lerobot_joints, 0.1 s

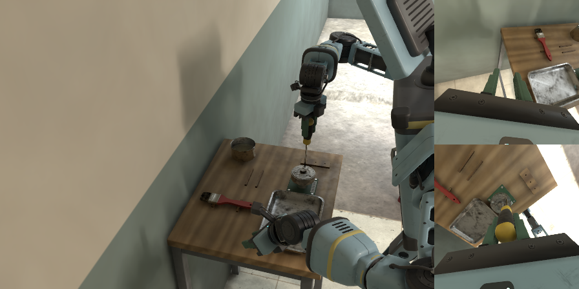R joints 107 34 -85 119 -84 95 114, 371 -112 226, 0 0 -100, -48 -88 0, 29. L joints 41 93 -40 128 -110 35 21, 438 368 179, 64 -30 -71, -42 -91 1, 31. Torso joints 495. Base. Camera 209 1133 1053, 30 -76 -57, -94 -33 -7
{"right_j1.pos": 106.8, "right_j2.pos": 34.2, "right_j3.pos": -84.7, "right_j4.pos": 119.0, "right_j5.pos": -83.9, "right_j6.pos": 94.8, "right_j7.pos": 113.8, "right_grip.pos": 26, "left_j1.pos": 40.6, "left_j2.pos": 92.7, "left_j3.pos": -40.3, "left_j4.pos": 127.6, "left_j5.pos": -110.2, "left_j6.pos": 34.9, "left_j7.pos": 20.7, "left_grip.pos": 28, "t1.pos": 494.9, "forward.pos": 0.0, "left.pos": 0.0, "turn_left.pos": 0.0}

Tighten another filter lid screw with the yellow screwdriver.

{"right_j1.pos": 106.7, "right_j2.pos": 34.2, "right_j3.pos": -84.7, "right_j4.pos": 118.9, "right_j5.pos": -84.0, "right_j6.pos": 94.8, "right_j7.pos": 113.4, "right_grip.pos": 1, "left_j1.pos": 40.6, "left_j2.pos": 92.7, "left_j3.pos": -40.3, "left_j4.pos": 127.5, "left_j5.pos": -110.2, "left_j6.pos": 34.9, "left_j7.pos": 20.6, "left_grip.pos": 28, "t1.pos": 494.9, "forward.pos": 0.1, "left.pos": -0.1, "turn_left.pos": 0.0}
